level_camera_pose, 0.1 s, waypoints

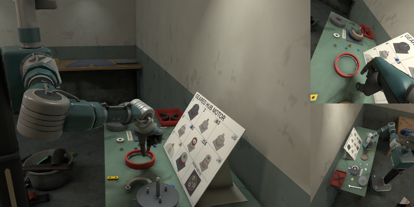R -31 487 889, -4 100 2, 37 -1 93, 15, tips 15 25 124, 15 68 125, 6 43 74, -10 40 66, -22 39 59. Base. Camera 585, 0 32 95, 100 -1 0
R492622472496600502537499593015t500500500i500500500m500500500r500500500l500500500 B500500500

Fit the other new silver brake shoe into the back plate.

R489625455497600501532500595014
